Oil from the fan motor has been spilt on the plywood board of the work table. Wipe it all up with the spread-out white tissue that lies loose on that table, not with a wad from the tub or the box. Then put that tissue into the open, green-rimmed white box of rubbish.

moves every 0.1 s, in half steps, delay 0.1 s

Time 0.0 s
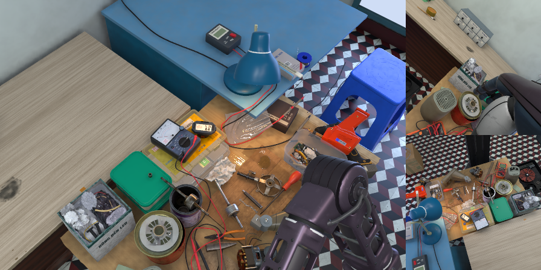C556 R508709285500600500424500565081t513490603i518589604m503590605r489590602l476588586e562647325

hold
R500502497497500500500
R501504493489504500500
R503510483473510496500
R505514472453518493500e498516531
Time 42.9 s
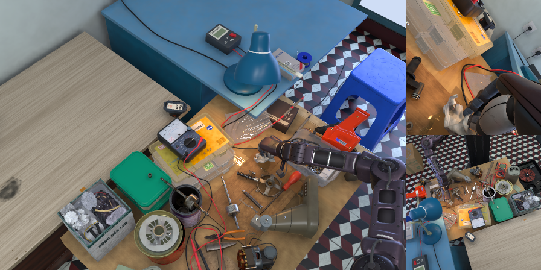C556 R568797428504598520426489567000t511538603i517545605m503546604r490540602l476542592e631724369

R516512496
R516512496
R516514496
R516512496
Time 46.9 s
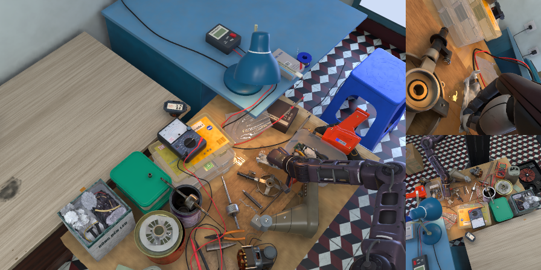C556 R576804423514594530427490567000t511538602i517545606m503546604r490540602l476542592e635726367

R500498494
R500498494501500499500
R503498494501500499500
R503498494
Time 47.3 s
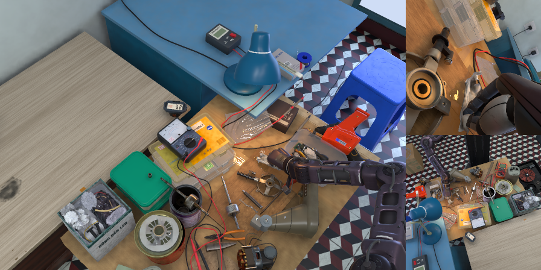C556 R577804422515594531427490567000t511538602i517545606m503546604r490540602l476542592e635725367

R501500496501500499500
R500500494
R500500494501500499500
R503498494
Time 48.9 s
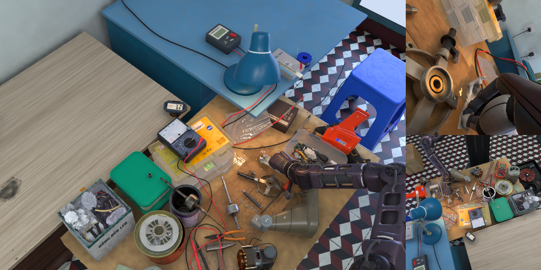C556 R578804419518592534426489567000t511538602i517545606m503546604r490540602l476542592e637725366

R500496497500502500500
R501496496
R504494496500502500500
R504496496500504500500
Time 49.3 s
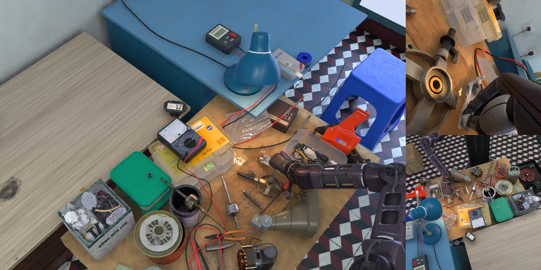C556 R578803419518592534427489568000t511538602i517545606m503546604r490540602l476542592e637725366

R501494496
R501494496499502501500
R503494497499502501500
R503496497500504500500
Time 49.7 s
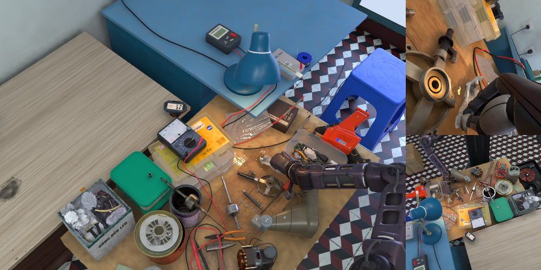C556 R579802418518593533428489569000t511538602i517545606m503546604r490540602l476542592e638724366

R501496496500504500500
R501494496
R501494496500502500500
R501494496500502500500
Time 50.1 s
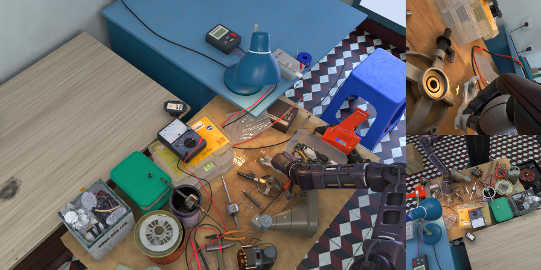C556 R580801418519593532430489571000t511538602i517545606m503546604r490540602l476542592e638723366

R501496496499504501500
R503496497
R501496496
R501494496500502500500
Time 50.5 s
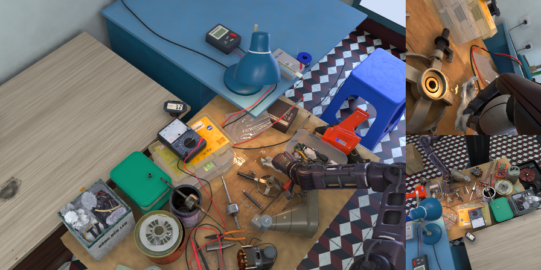C556 R580801417519593531431489572000t511538602i517545606m503546604r490540602l476542592e639723365

R501494496500504500500
R501494496499504501500
R501494496499504501500
R500492497
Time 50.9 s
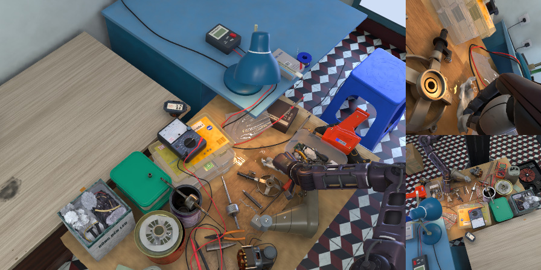C556 R580800416519593530433490574000t511538602i517545606m503546604r490540602l476542592e639722365

R499490496499506501500
R497488497497508503500
R494486497496508504500
R493486496497508506500
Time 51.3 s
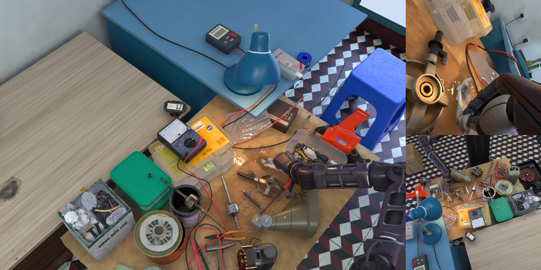C556 R580798416518594528437490577000t511538602i517545606m503546604r490540602l476542592e640721365

R493486496499508504500
R494486497497508503500
R493486499497508503500
R491488497496508504500
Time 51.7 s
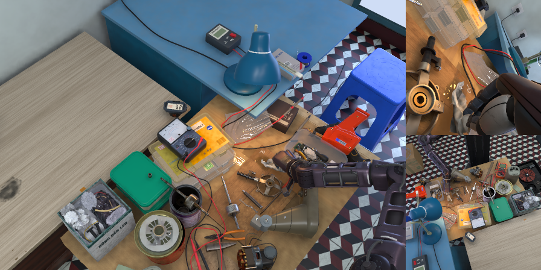C556 R579795415517595525441489580000t511538602i517545606m503546604r490540602l476542592e640721365

R491488497497508506500
R491488497497510506500
R489486500496510504500
R483488500496510504500
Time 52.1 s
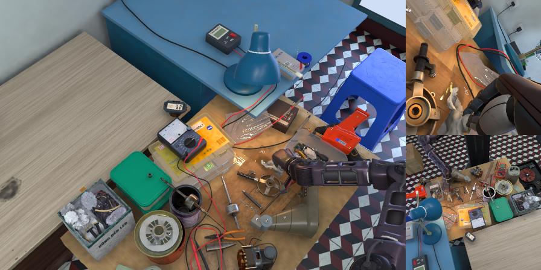C556 R578793415515596522447489584000t511538602i517545606m503546604r490540602l476542592e640720365

R480488503497508506500
R480490503496508507500
R480492506496508507500
R479492504496510507500
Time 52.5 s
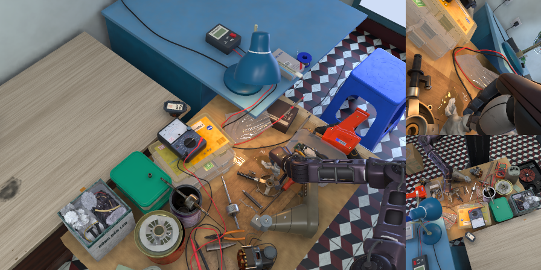C556 R574791416512598518452490587000t511538602i517545606m503546604r490540602l476542592e638721366

R476492505497508509500
R479492504499508507500
R487494502499506504500
hold
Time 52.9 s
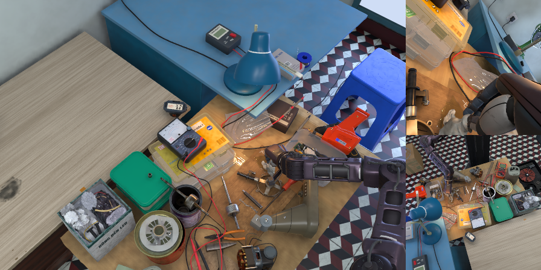C556 R569790417508598516458489590000t511538602i517545606m503546604r490540602l476542592e635723367

R499498499
hold
hold
hold
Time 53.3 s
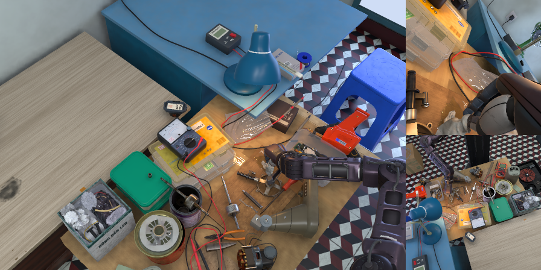C556 R569790417508599515459489590000t511538602i517545606m503546604r490540602l476542592e635723368

hold
hold
hold
hold
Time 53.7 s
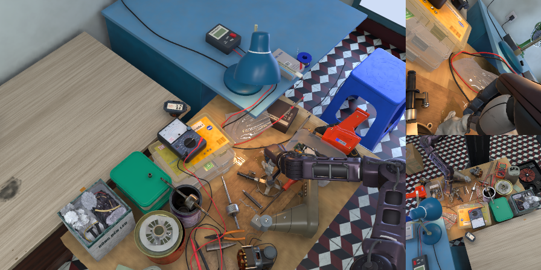C556 R569790417508599515459489590000t511538602i517545605m503546604r490540602l476542592e635723368

hold
hold
R499502499
R496508507497502503500
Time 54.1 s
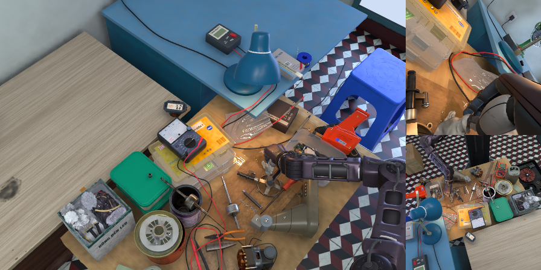C556 R569790417508599515459489590000t511538602i517545605m503546604r490540602l476542592e635723368

R490516516496502507500
R487522519494504509500
R487524519494504509500
R489522517494504509500
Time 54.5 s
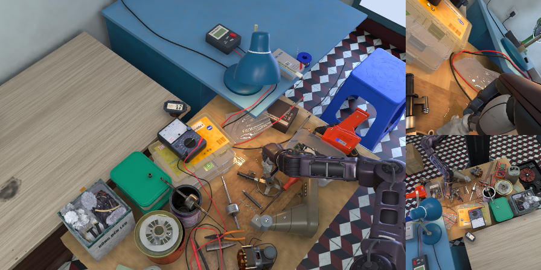C556 R567794420504599512461491592000t511538602i517545605m503546604r490540602l476542592e633725368

R490520516496504507500
R492520511
R492520509
R493520507
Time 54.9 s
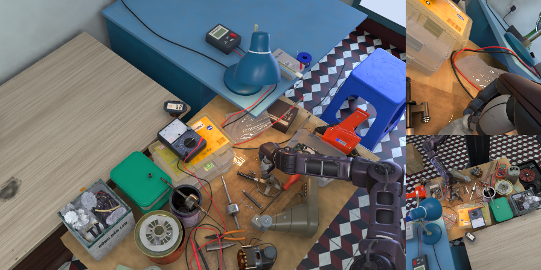C556 R565798423500600509463492593000t511538602i517545605m503546604r490540602l476542592e630728369

R493518507
R493518507
R493516507
R493510504
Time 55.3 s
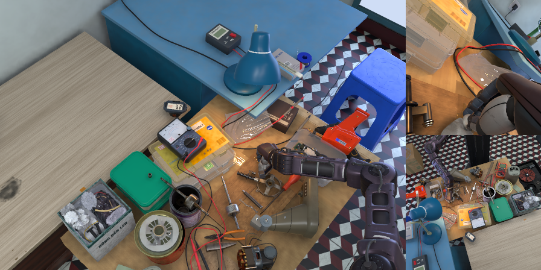C556 R564802425500600509463491593000t511538602i517545605m503546604r490540602l476542592e627731369

R494504503
R496500501
R496500501
R497500503
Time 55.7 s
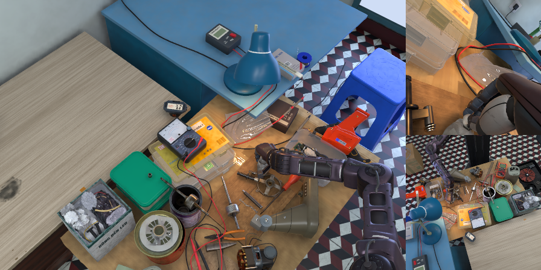C556 R563803426500600509463491593000t511538602i517545605m503546604r490540602l476542592e625732369

R497500503
R496500501
hold
R497498500
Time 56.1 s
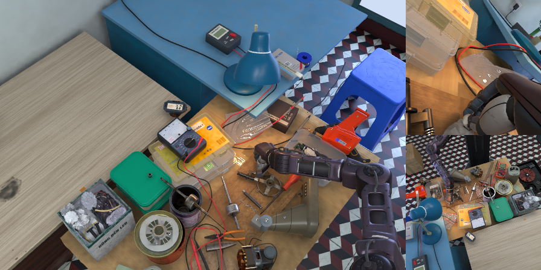C556 R562804426500600509463491593000t511538602i517545605m503546604r490540602l476542592e624733369

R497498503
hold
R496500501
R496500501
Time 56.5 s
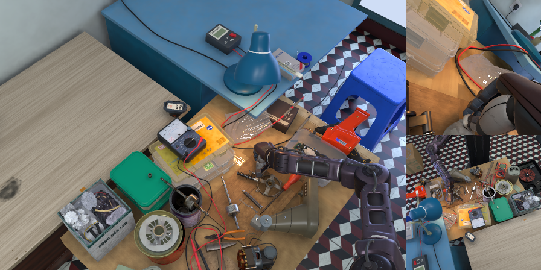C556 R562804427500600509463491593000t511538602i517545605m503546604r490540602l476542592e624733370

hold
R497498500
R496498501
R496500501
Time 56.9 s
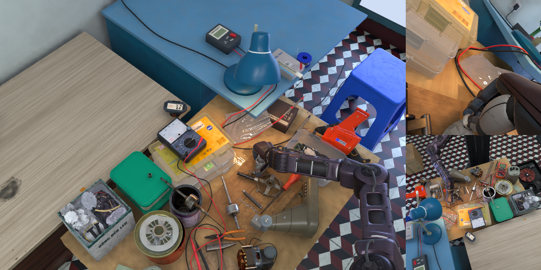C556 R561804428500600509463491593000t511538602i517545605m503546604r490540602l476542592e623733370

R496500501
hold
R497498503
hold
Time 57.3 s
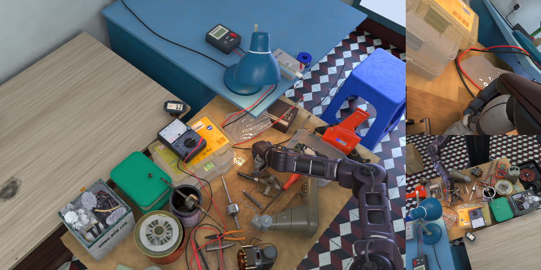C556 R561804428500600509463491593000t511538602i517545605m503546604r490540602l476542592e622734370

R496500501
R496500501
hold
R496498501
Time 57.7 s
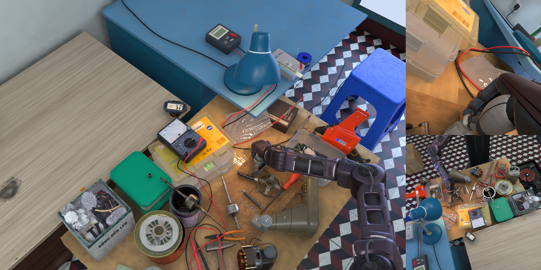C556 R560804429500600509463491593000t511538602i517545605m503546604r490540602l476542592e621734370

R496498501
R496498501
hold
R496500501
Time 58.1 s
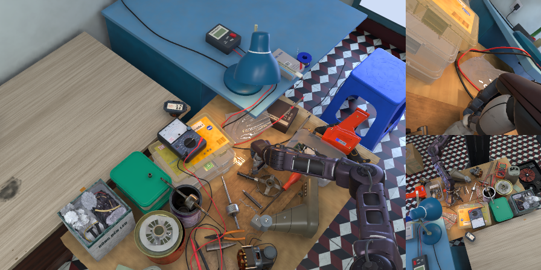C556 R559804429500600509463491593000t511538602i517545605m503546604r490540602l476542592e620734370

hold
R496498501
R497498503
R497498503
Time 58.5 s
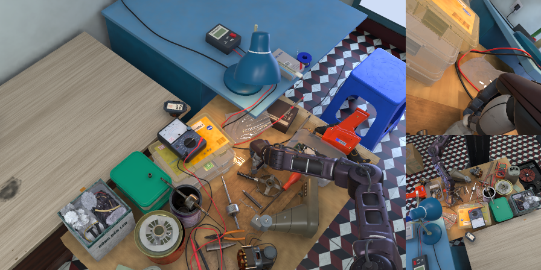C556 R559804430500600509463491593000t511538602i517545605m503546604r490540602l476542592e620735370

hold
R497500500
R499500499
hold
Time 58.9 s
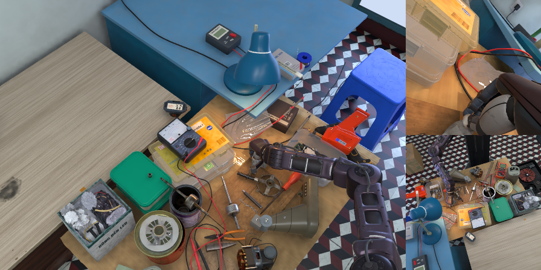C556 R558804431500600509463491593000t511538602i517545605m503546604r490540602l476542592e619735370

hold
hold
R504490496
R510484493
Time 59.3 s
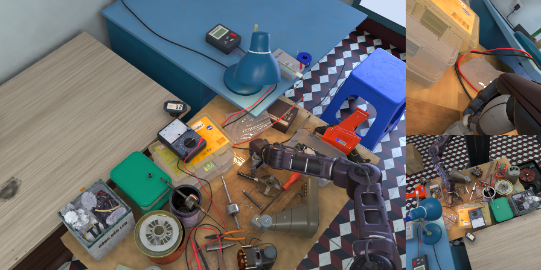C556 R558804431500600509463491593000t511538602i517545605m503546604r490540602l476542592e619735370

R514480491
R515482490
R515484493
R517486494
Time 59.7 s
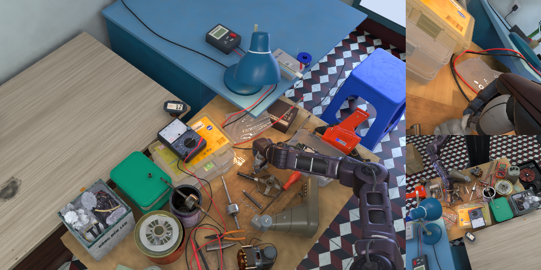C556 R561801429500600510463491593000t511538602i517545605m503546604r490540602l476542592e622733370

R520492500
R523496503
R521502504
R518508504
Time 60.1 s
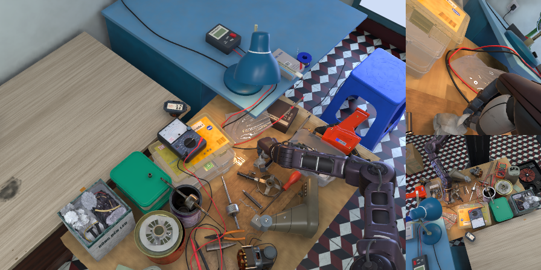C556 R565799429500600509463491593000t511538602i517545605m503546604r490540602l476542592e626731370

R511514503
R507514501
R503512500
R501510501
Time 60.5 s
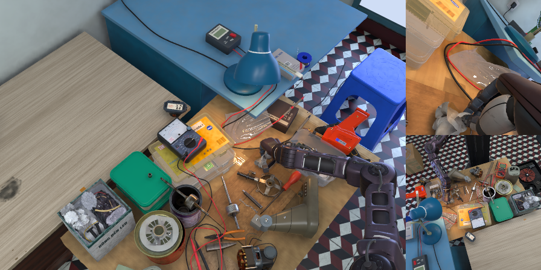C556 R568802430500600509463491593000t511538602i517545605m503546604r490540602l476542592e626731369

R501508501
hold
hold
hold
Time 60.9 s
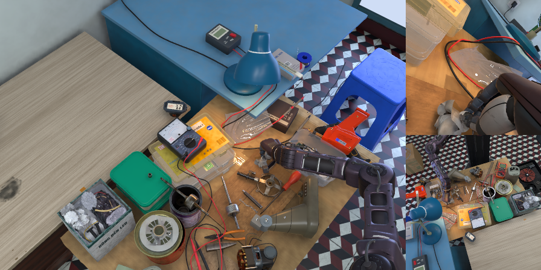C556 R568804431500600509463491593000t511538602i517545605m503546604r490540602l476542592e626732369

hold
R499500499
hold
hold
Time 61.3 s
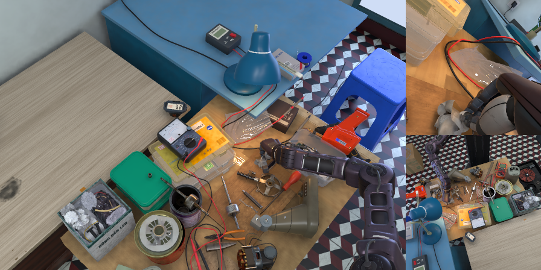C556 R568804431500600509463491593000t511538602i517545605m503546604r490540602l476542592e626732369

hold
hold
R499500499
hold
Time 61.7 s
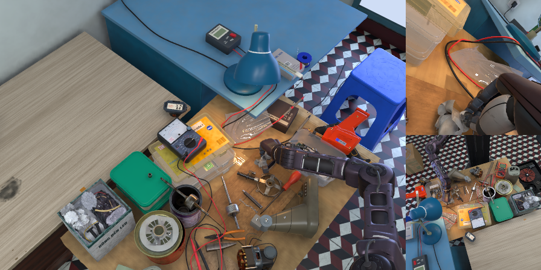C556 R568804431500600509463491593000t511538602i517545605m503546604r490540602l476542592e626732369

hold
hold
R499498499
hold
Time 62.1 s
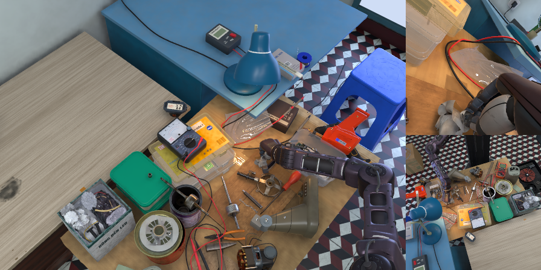C556 R568804431500600509463491593000t511538602i517545605m503546604r490540602l476542592e626732369

R499500499
R499500499
hold
hold
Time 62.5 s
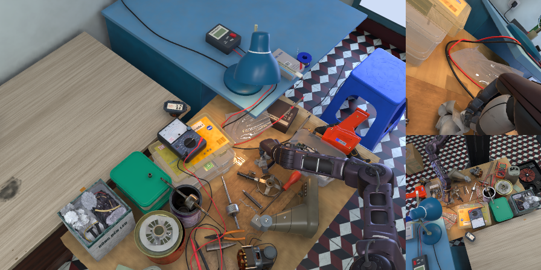C556 R568804431500600509463491593000t511538602i517545605m503546604r490540602l476542592e625732369

R499498499
hold
R499500499
R499500499
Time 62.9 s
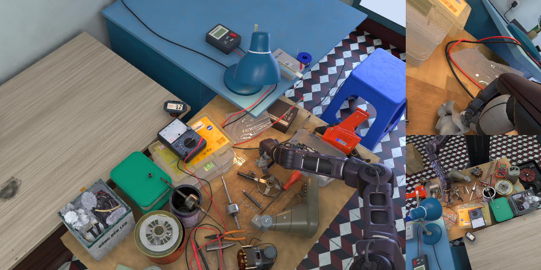C556 R567804431500600509463491593000t511538602i517545605m503546604r490540602l476542592e625732369

hold
R499498499
hold
hold
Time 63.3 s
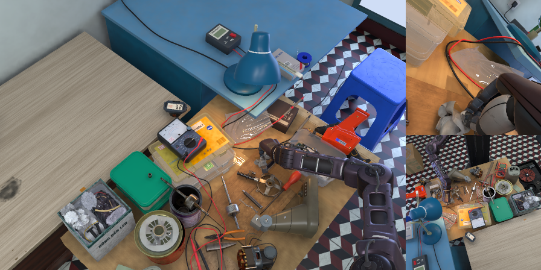C556 R567804431500600509463491593000t511538602i517545605m503546604r490540602l476542592e625733369

R499500499
hold
hold
hold
